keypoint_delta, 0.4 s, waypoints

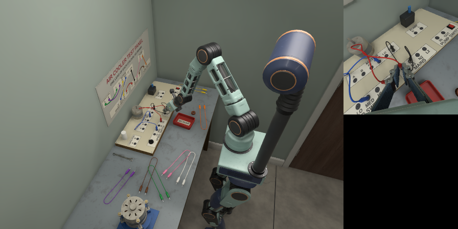R -61 1162 1168, -42 79 44, 72 0 69, 11. Base. Camera 1245, -1 72 69, 100 2 0

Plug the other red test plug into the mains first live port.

R499507500509500509493500494 B500500500
